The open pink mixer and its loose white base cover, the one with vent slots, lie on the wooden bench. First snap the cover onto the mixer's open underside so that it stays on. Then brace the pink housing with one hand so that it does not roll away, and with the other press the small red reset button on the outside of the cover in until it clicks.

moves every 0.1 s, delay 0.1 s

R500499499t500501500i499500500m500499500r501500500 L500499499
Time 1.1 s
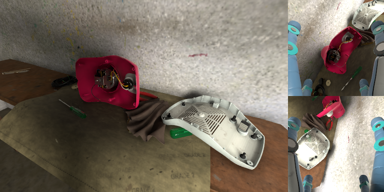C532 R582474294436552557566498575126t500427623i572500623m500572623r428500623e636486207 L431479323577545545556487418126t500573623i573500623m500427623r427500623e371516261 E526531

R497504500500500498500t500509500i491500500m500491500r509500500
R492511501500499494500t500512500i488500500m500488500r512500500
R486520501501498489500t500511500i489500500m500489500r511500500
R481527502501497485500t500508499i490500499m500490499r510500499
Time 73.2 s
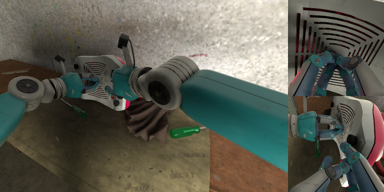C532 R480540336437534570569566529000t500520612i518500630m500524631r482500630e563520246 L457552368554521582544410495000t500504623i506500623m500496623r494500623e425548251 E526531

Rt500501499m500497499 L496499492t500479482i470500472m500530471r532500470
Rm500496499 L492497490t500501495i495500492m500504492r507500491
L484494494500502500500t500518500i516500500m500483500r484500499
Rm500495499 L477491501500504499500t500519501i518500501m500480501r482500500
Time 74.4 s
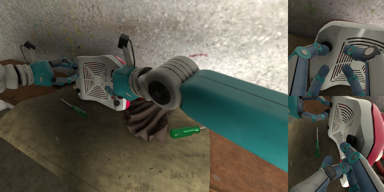C532 R480540336437534570569566529000t500520612i518500630m500524630r482500630e563520246 L435542372562521576541409491036t500524623i524500623m500475623r476500623e407543259 E526531

Rm500496499 L494496505
Rm500497499
Rt500501499
Rm500498499
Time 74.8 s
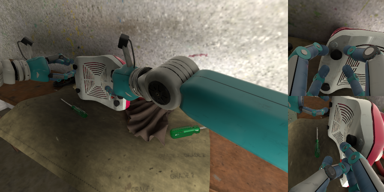C532 R480540336437534570569566529000t500520612i518500630m500523630r482500630e563520246 L432540375562521576541409491036t500524623i524500623m500475623r476500623e405541262 E526531

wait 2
R499498499m500497500 L500500500
R499498498t500501499 L500501500
R499498498
Rm500498499 L500499499
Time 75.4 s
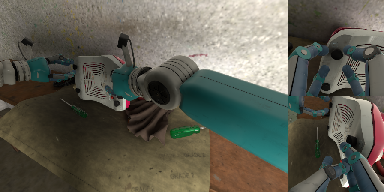C532 R480540336437534570569566529000t500520612i518500630m500524630r482500630e563520246 L432541375562521576541409491036t500524623i524500623m500475623r476500623e405541262 E526531

hold
hold
L504499502499500501500t500499500i499500500m500501500
Rm500498500 L507499505499499501500t500495498i493500498m500507498r506500498
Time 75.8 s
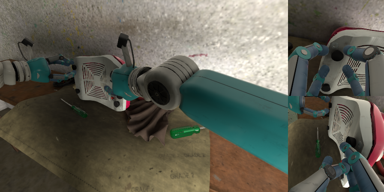C532 R480540336437534570569566529000t500520612i518500630m500524630r482500630e563520246 L432541375562521576541409491036t500524623i524500623m500475623r476500623e405541262 E526531

L507498506t500498500i498500500m500502500r502500500
Rt500502499 L505499505t500495498i492500497m500508497r508500497
L504500504t500501501i502500501m500499501r499500501
L504499504
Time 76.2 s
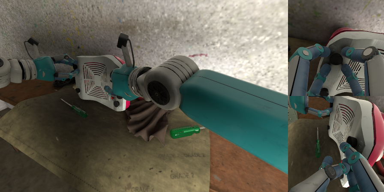C532 R480540336437534570569566529000t500521612i518500630m500524630r482500630e563520246 L435541377561522576542410492027t500520622i521500622m500480622r480500622e407541264 E526531

Rt500501499 L504499503
L503498503t500497500m500502501r502500501
L503498503t500495500m500503501r504500500
L504499503r505500500
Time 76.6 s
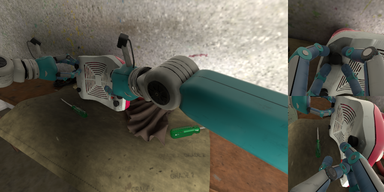C532 R480540336437534570569566529000t500521612i518500630m500524630r482500630e563520246 L436541378561522576542410492028t500521623i523500623m500480623r479500623e407541265 E526531

Lt500495500m500504501r505500500
L505498504t500495500m500504500r505500500
Lt500499500m500505500r505500500
Lm500506500r505500500
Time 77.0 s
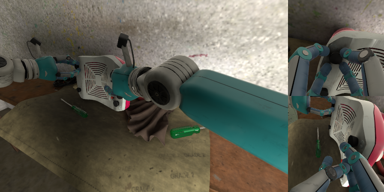C531 R480540336437534570569566529000t500521612i518500630m500524630r482500630e563520246 L436541378561522576542410493024t500517624i523500623m500480624r484500623e407541265 E526531

Lr505500500
Lm500506500r506500500
Lt500499499m500506499r501500499
Lm500507499
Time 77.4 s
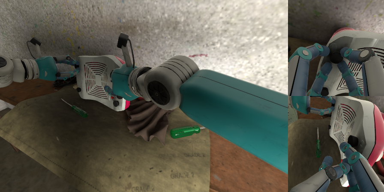C531 R480540336437534570569566529000t500521612i518500630m500524630r482500630e563520246 L436542378561523576543410493023t500519624i523500623m500482624r488500624e407541265 E526531

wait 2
Rm500496500
Lm500506500
hold
Rm500497499 L505497503
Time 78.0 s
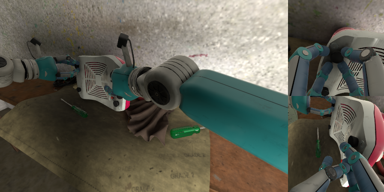C532 R480540336437534570569566529000t500520612i518500630m500525631r482500630e563520246 L436542378560523576543410493023t500520624i523500623m500484624r487500623e407541265 E526531

L504496502t500498499m500507499
L504496502m500508499
L503496501
Rm500497500 Lm500507499
Lt500493497i491500496m500509495r508500496
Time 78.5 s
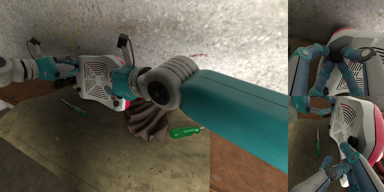C532 R480540336437534570569566529000t500521612i518500630m500524630r482500630e563520246 L436541378561523576543410493018t500520624i523500623m500489624r487500623e407541265 E526531

Lt500480489i473500485m500526481r526500483
Lt500470479i461500470m500538463r537500466
Lt500468476i463500468m500539458r538500461
Lm500538460r537500462
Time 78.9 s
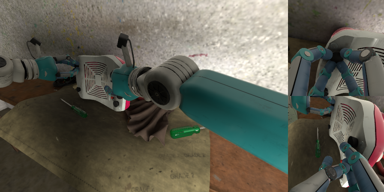C532 R480540336437534570569566529000t500520612i518500630m500525631r482500630e563520246 L436541378561522576542410493012t500518622i516500620m500492622r491500621e407541265 E526531

Li464500470r536500463
Lm500537461
hold
L501498502
L502498504
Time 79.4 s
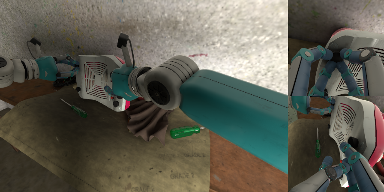C532 R480540336437534570569566529000t500520612i518500630m500525631r482500630e563520246 L436541378561522576542410492012t500517622i516500620m500492621r491500621e407541265 E526531

Rm500497499 L504499505
L506499507
L508500508
L509500509i463500468r536500462
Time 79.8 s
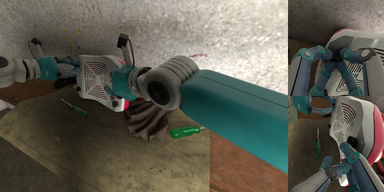C531 R480540336437534570569566530000t500520612i518500630m500524630r482500630e563520246 L436541379561521576542410492011t500517622i516500620m500492621r492500621e408541266 E526531

Rm500497499 L511501511
L512501512
Rm500496500 L513501512
Rm500496500 L514501513
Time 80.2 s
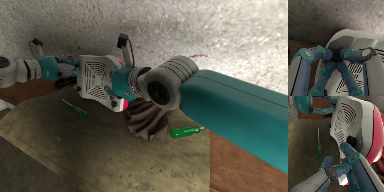C531 R481543339437534569569566530000t500520612i518500630m500523630r482500630e565524250 L437545383560521577542410492011t500517621i517500620m500493621r492500621e410544270 E526531

Rm500495500 L515502513
Rm500495499 L516502514
hold
Rt500502498m500494499
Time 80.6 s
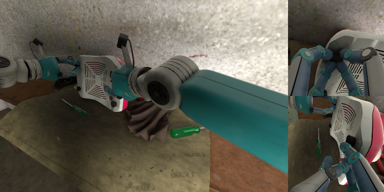C531 R481543339437534569569566530000t500520613i518500630m500523631r482500630e565524251 L437545383560520577542410491011t500517621i517500620m500493620r492500620e410544270 E526531

Rt500501498m500495499
hold
Rm500495498
R502500502m500494498 L515502511
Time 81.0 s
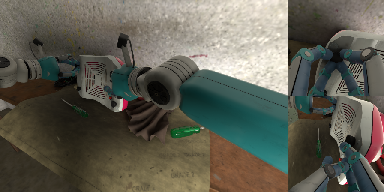C531 R481543339437534569569566530000t500519613i518500630m500522630r482500630e565524251 L437545383560520577542410491011t500517621i517500620m500493620r492500620e410544270 E526531

R501500501m500494498 L513501509
R500500501m500498499 L511500507
R499499500m500499499 L509500505
Rm500500499 L507500503
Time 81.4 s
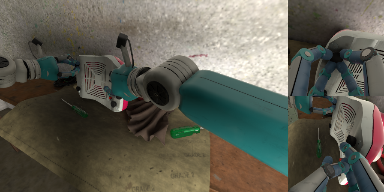C531 R480543339437534569569566530000t500519612i518500630m500522630r482500630e565524250 L437545383560521577542410491011t500517621i517500620m500493620r492500620e410544269 E526531

R500499499 L505499501
L503499500
R499499499t500502499m500498500e502497502 L501499499
Rt500501500 L500499498
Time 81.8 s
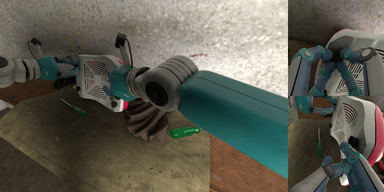C532 R479540335437534570569566529000t500520611i518500630m500523629r482500630e562521245 L436541379561521576542410491011t500517621i516500620m500493620r492500620e408541266 E526531

Rt500502499 L500499497
Rt500501500 L499498497
hold
hold
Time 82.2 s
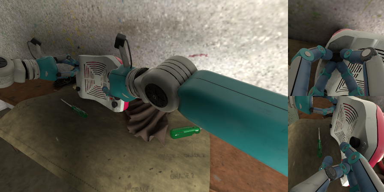C532 R479540335437534570569566529000t500521612i518500630m500524630r482500630e563520246 L436541379561521576542410492011t500517621i516500620m500493621r492500620e407541265 E526531

R500498499
hold
hold
R500498498
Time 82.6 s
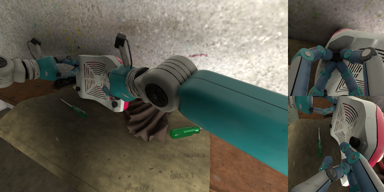C532 R479540335437534570569566529000t500521612i518500630m500524630r482500630e563520245 L436541379561521576542410492011t500517621i516500620m500493621r492500620e407541265 E526531

hold
hold
hold
Rm500496500 Lt500474483i468500476m500533470r531500472
